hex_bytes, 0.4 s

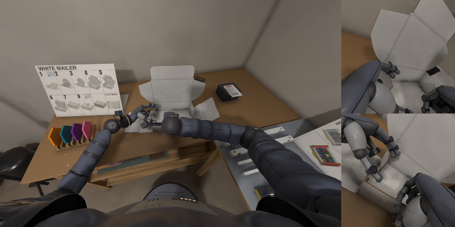R -16 532 332, -1 100 6, -1 -6 100, 0, tips 17 34 107, 20 48 105, 7 45 63, -10 43 56, -22 41 51. L -88 504 393, 94 34 2, -1 8 -100, 81, tips 16 2 124, 24 -95 125, 7 -93 125, -10 -40 66, -22 -39 59. Base. Head 1 52. Camera 586, 0 78 62, 100 0 0

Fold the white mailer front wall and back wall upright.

800800800800800800FFF8008008008008008008008008008008008008008008007F180480A80C7EC8392CB7E77E080680081980080180E7FC800800800800800800800800800800800
